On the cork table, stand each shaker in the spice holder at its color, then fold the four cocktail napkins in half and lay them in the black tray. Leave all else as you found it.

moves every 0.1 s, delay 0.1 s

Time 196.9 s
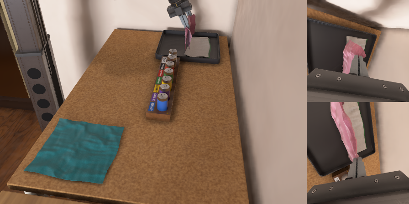C536 R539629576543590492589456484002e492533533 L547629620543590492588456484002e448592615

hold
hold
hold
hold
hold
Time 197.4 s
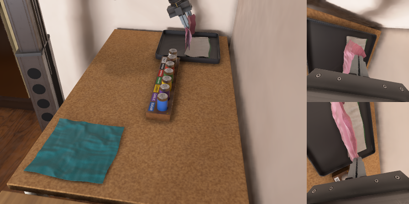C536 R539629576543590492589456484002e492533533 L547629620543590492588456484002e448592615

hold
hold
hold
R499503500 L498503500
R498507501500501500500 L497507500
R496511501 L495512500
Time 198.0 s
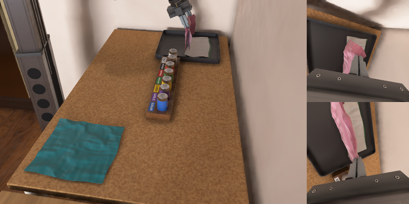C536 R538630576543590492589457484002e492534533 L546630620543590492589456484002e447592615

R495513501 L495513501
R493513501 L492514502
R490513502 L490513501
R488511502 L488512501
R487510502 L488510502
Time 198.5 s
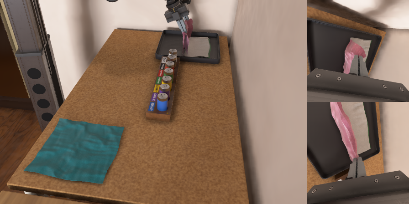C536 R535636577543590492588456484002e491539534 L542636620543590492588456484002e443595614

R487510502e498513497 L487510503e487511503
R487510502 L487510503e486512505
R488511502 L487511502e485512506
R487511502 L488510502e486509505
R487511502 L487510502
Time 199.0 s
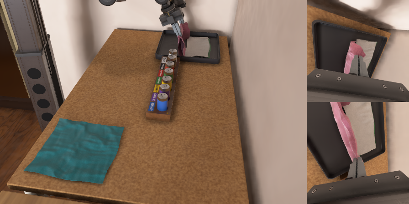C536 R529641578543590492589457483002e490544534 L536641621543590492589456484002e437600615

R487510502 L487510502
R487511502 L487511502e487508503
R487511502 L488511502500500501500
R488511502500500501500 L488513503
R488512502500500502500 L488512502500500502500
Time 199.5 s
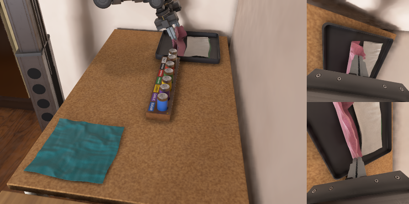C536 R523646579543590492589457484002e488548535 L531646623542590492589457484002e431604616

R488513502500500502500 L488513502501500502500
R489512502501500502500 L489512502501500503500
R489512502501500502500 L488512502
R489512502501500503500 L488512502500500503500
R488513502 L488513502
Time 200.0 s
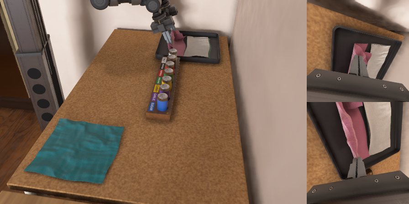C536 R517652580539592493590460483002e486552535 L525652623539592493590461484002e427606617

R488512502500500502500 L489513502501500502500
R488514502500500502500e494514498 L489514501501500502500
R490513502e494515498 L490513501
R491514501 L491513501
R492513501 L492513501
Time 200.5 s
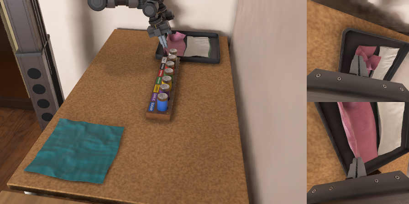C536 R512659581537593493591463483002e483558536 L520659624537593494591463483002e423607617

R493511501 L493511501
R496508501 L495508501
R498504501 L498504500
L499502500
hold
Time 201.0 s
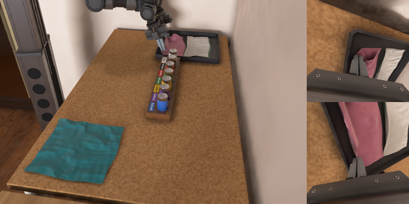C536 R510662581537593493591462483002e481561536 L518662625537593494591463483002e421608616

hold
hold
hold
R500500500500500500514 L500500500500500500514
hold
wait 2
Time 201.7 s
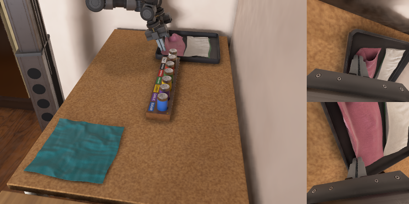C536 R510662581537593493591463483016e481561536 L518662625537593494591463483015e421608616

L500499500
hold
hold
hold
R498494500 L499495500
R496488500500499500500 L497488501
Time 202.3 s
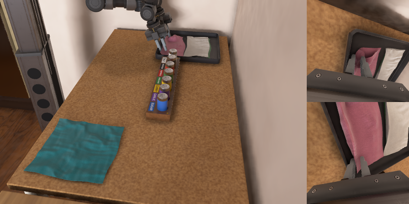C536 R510662581537593493591463483016e482560536 L518662625537593494591463483016e421608616

R494481500 L494481501
R493477500 L493477501499500499500
R493475501 L492476501
R492475501 L493476501
R492476501 L493476501
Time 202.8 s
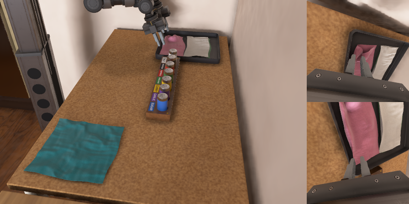C536 R507651581537593494591462484016e486555534 L515651625537592493591462484016e418609617

R492476502500500500524 L493475501500500501524
R493475502e505484502 L492475502
R493476502e505483503 L492476502
R493480501e504484504 L493481501
R495487501e503488504 L495487501
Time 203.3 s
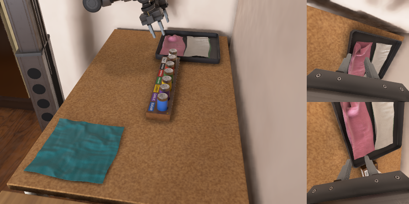C536 R503640582537593494591462484040e488548534 L511640626537593493591463484040e417609621

R498493500 L498493500
hold
hold
hold
hold
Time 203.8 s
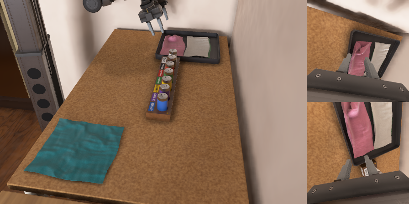C536 R503638582537593494591462484040e489546535 L511638626537593493591463484040e417610622

L505503500501500502514
L510506500501500505500
R500500500 L516510500502500509500
L519511500502500511500
L521512501502501512500
L521512501502500512500
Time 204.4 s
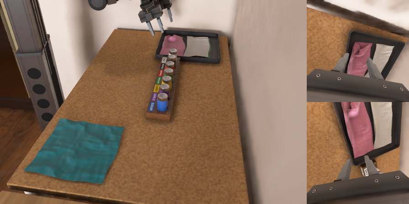C536 R503638582537593494591462484040e489546535 L517642626525597496595474483054e429605625

L520513500502500512500
L519513500502500512500
L518516500502500512500
L516518500502500512500
L512521500502500508500
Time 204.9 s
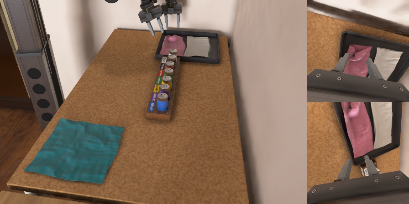C536 R503638582537593494591462484040e489546535 L526649626505600499598495482054e448594626

L509522500
L505525500
L503524500
L501521500
L501514500
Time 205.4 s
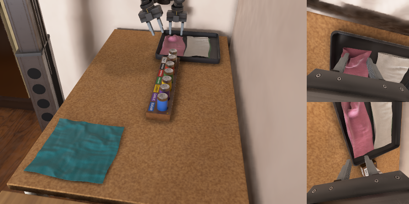C536 R503638582537593494591462484040e489546535 L529661626500600500598500482054e454589624

L501507500
hold
hold
hold
hold
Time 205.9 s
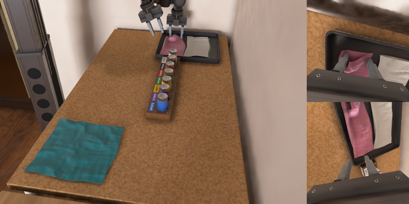C536 R503638582537593494591462484040e489546535 L530663626500600500598500482054e455588624

L499501500
L499502500
L500502500
L500502500
hold
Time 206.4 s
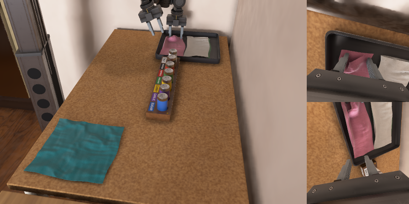C536 R503638582537593494591462484040e489546535 L530664626500600500598500482054e455588624

L499502500500500500504
L499503500
L499502500500500500508
L498502500
L497502500500500500504
hold
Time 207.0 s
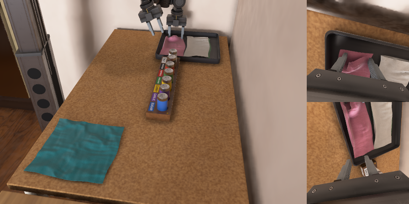C536 R503638582537593494591462484040e489546535 L530664626500600500598500482066e455588624

L497502501500500500504
hold
L498502501500500500504
L498502501
L497501501500500500504
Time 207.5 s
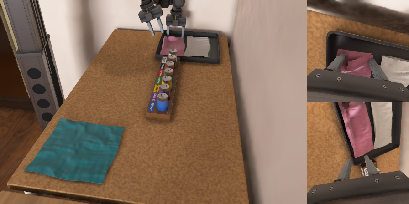C536 R503638582537593494591462484040e489546535 L529664626500600500598500482073e454589624

hold
L498502500500500500504
L498502500
L498502500500500500505
L498502501
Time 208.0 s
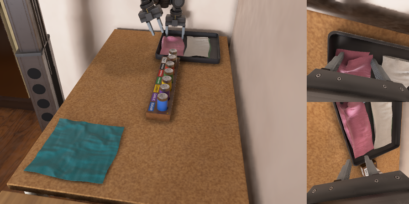C536 R503638582537593494591462484040e489546535 L528664626500600500598500482086e453590624

L498501501500500500504
L497502501
L497502501500500499504
hold
hold
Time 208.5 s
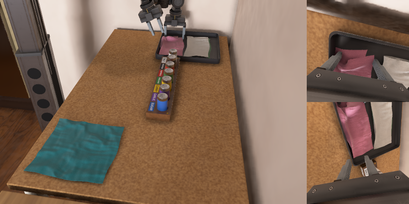C536 R503638582537593494591462484040e489546535 L527664626500600500598500482093e452591624

hold
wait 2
L500502500
L502502500
L503501500
L504501500
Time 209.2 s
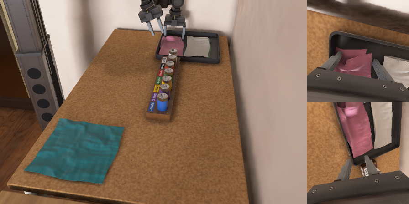C536 R503638582537593494591462484040e489546535 L527664626500600500598500482094e453590624

L504501499
L505501499
L505501499
L505501499
L505501499
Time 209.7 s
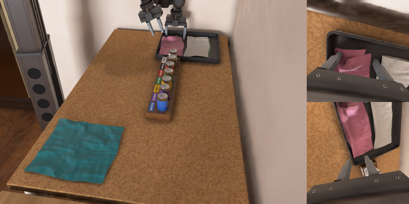C536 R503638582537593494591462484040e489546535 L529664626500600500598500482094e455588624

hold
L503501500
hold
hold
hold
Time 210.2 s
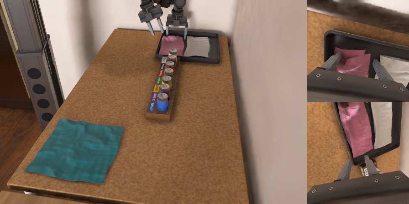C536 R503638582537593494591462484040e489546535 L530664626500600500598500482094e456587624

R503503499500500502480 L501498499
R506505498501500505500 L501494499499500500500
R509509496501500508500 L501489499
R510511495502500510500 L501486500
R511512495502500510500 L499485500
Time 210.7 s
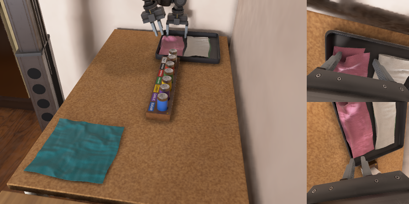C536 R506641581529596495594471483020e490547531 L531661626500600500598500482093e455588624

R511512496502500510500 L498486500500499500460
R510512496502500509500 L497488499500499500460
R510513495501500509500 L495491499500500500460
R511513495501500508500 L493494498500500500460
R511514495501500507500 L490496497500500500460
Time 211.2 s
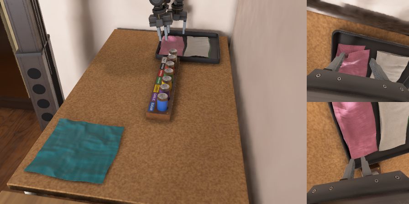C536 R511647579513599497598486483020e490550529 L529656626500600500598500482061e452591624

R510514495502500506500 L490497496500500500460
R509514495502500506500 L489497496500500500460
R509513495501500506500 L489498496500500500468
R508513495501500506500 L489498497
R506511497501500505500 L491499497
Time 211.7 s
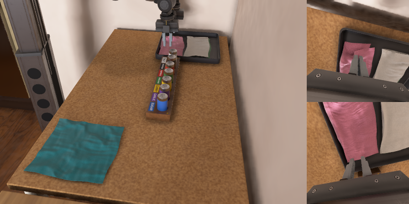C536 R515654576503600499598497482020e487553532 L524654624500600500598499482000e446595624

R505508498501500503500 L495498498
L497499499
hold
hold
hold
R499503499 L498503499
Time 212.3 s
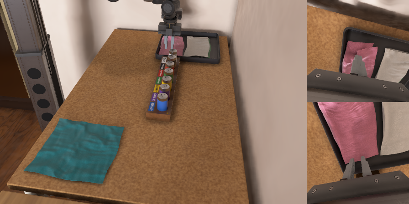C536 R517656576500600500598500482020e485555534 L522654623500600500598500482000e445596624

R498506499 L496506497
R497510499 L494511496
R497512500 L494513496
R498513500 L494516498
R499512501 L496516499
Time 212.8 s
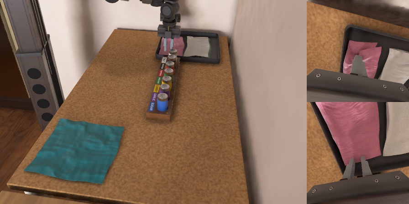C536 R516661576500600500598500482020e483558536 L520659622500600500598500482000e443597623

R499509501 L497513499
R499506500 L499509499
hold
R500501500
L500500500
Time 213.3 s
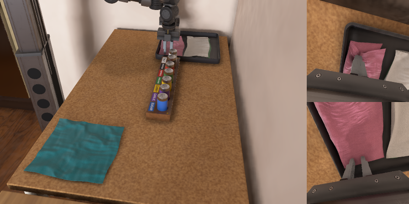C536 R515663576500600500598500482020e481560538 L519663622500600499598500482000e443598623

hold
hold
hold
R500501500
R500502500
R500503500
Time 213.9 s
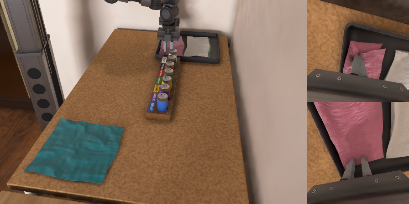C536 R515664576500600500598500482020e481560539 L519663622500600500598500482000e443598623

R500502500
R500502499
R500502499
hold
hold
hold
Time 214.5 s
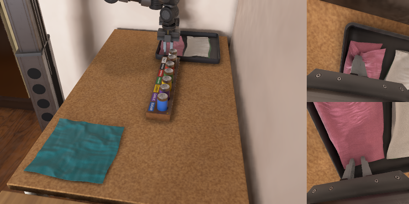C536 R515664576500600500598500482020e480561539 L519663622500600500598500482000e443598623

hold
L500501500
L500502500
hold
L501502500
hold
L501501501
L500501503
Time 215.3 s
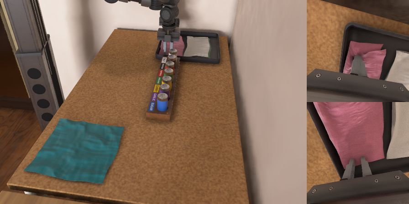C536 R515664576500600500598500482020e480561539 L519664622500600500598500482000e443597623

L501502504
L501502504
L501501504
L500502504
L501502504
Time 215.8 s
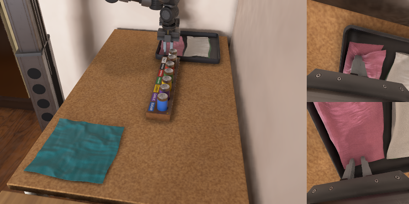C536 R515664576500600500598500482020e480561539 L520664624500600499598499482000e443597623

L501501504
L501501505
L501502505
L501502504
L500501504
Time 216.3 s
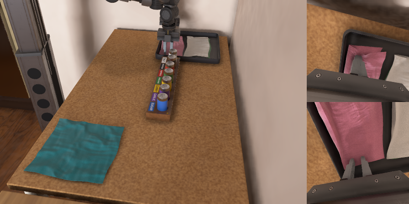C536 R515664576500600500598500482020e480561539 L520664625500600499598499482000e444597624

L500501504
L501502505
L501501504
L501501504
L501501504
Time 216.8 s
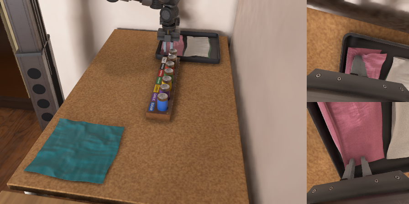C536 R515664576500600500598500482020e480561539 L520664627500600499598499482000e444597625

L501501505
L501501505
L501501505
L501501504
L501501504
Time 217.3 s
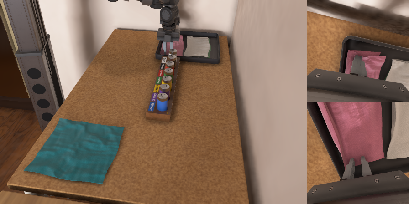C536 R515664576500600500598500482020e480561539 L520664629500600499598500482000e444597626

L501501503
hold
hold
hold
L501496501501500501500
R500500499499501501500 L501491501
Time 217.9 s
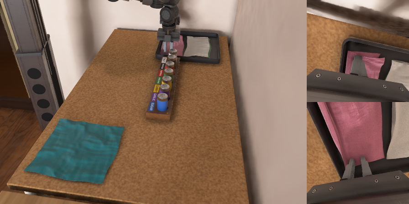C536 R515664576500600500598500482020e480561539 L521664630500600499598500482000e444597626

R500494499 L501486501
R499486500 L500484500501500500500
R499479500 L499483500
R497477501 L497482498
R495478502500500497500 L495482498499500498500
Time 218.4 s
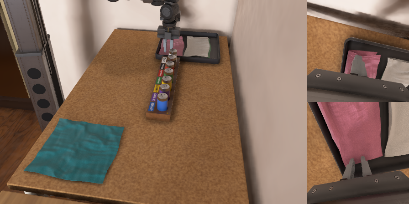C536 R515659576500600499598500482020e484556535 L521657630500600501598500482000e443597627

R493480504499500495500 L494482498499500495500
R491481504498500491500 L493484498498500491500
R490481505498500489520 L493484497498500489540
R489482505498500488500 L492484497498500488500
R488483505498500489500 L492483496498500488500
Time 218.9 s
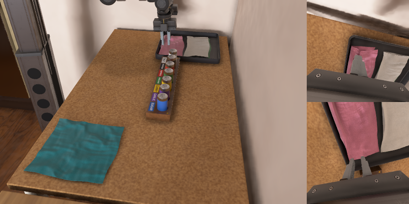C536 R512649578512599497598488482029e489552528 L518649629512599498598488482000e433603627

R488484506498500489500 L491484497498500489500
R488483507498500489500 L491484497498500489500
R488483506498500489500e499491511 L491483497498500489500
R488483506498500490500e498490513 L492484496498500490500
R491487504498500492500e498490513 L493487496499500492500
